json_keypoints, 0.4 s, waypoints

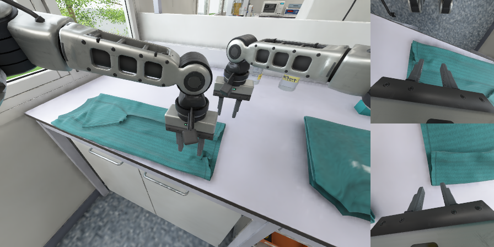R 551 -98 85, 2 0 -100, 19 98 0, 41. L 377 20 84, 0 0 -100, 20 98 0, 42. Base. Head 6 41. Camera 124 8 398, 75 7 -66, 10 -100 0
{"right": {"points": [548.8, -97.8, 204.8, 545.6, -127.8, 84.8, 557.3, -68.4, 84.9]}, "left": {"points": [377.4, 19.4, 204.4, 383.6, 50.2, 84.5, 371.4, -10.6, 84.3]}, "base": [0.0, 0.0, 0.000], "head": [0.099, 0.721]}

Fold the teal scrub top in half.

{"right": {"points": [561.9, -76.7, 180.7, 555.0, -106.5, 60.8, 570.4, -48.0, 60.6]}, "left": {"points": [370.1, -8.0, 180.3, 377.4, 20.0, 60.1, 362.6, -37.1, 60.4]}}
